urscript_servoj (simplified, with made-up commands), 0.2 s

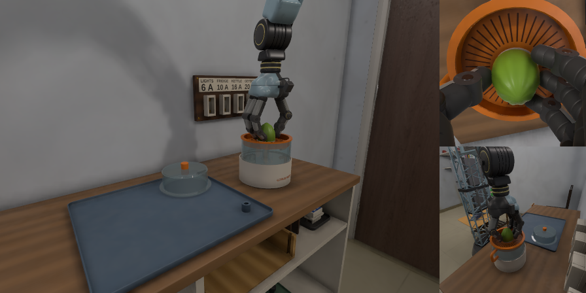R joints 52 77 17 76 -31 32 -88, 630 -494 960, 1 1 -100, 39 92 1, 50, tips 0 -34 175, 30 28 177, 0 39 179, -30 25 177. Torso joints 892. Camera 192 85 1100, 73 -63 -25, -66 -75 -1
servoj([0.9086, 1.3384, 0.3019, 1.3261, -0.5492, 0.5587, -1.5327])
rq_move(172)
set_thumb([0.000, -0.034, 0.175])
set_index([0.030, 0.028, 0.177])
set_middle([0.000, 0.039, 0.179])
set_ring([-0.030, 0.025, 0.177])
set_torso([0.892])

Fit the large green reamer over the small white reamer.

servoj([0.9075, 1.3417, 0.3008, 1.3251, -0.5498, 0.5560, -1.5319])
rq_move(196)
set_thumb([0.000, -0.023, 0.173])
set_index([0.030, 0.026, 0.177])
set_middle([0.000, 0.022, 0.176])
